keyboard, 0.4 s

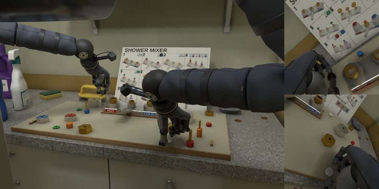R 75 309 624, 1 100 2, 49 -3 87, 20, tips 17 22 107, 17 72 108, 6 43 74, -10 40 66, -22 39 60. L -164 245 941, 1 100 3, -28 3 -96, 7, tips 18 -31 107, 18 -61 108, 6 -45 63, -10 -42 56, -22 -42 51. Camera 335, 0 26 97, 100 1 0

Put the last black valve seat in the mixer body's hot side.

L> d13 f7 s6 e1 x7
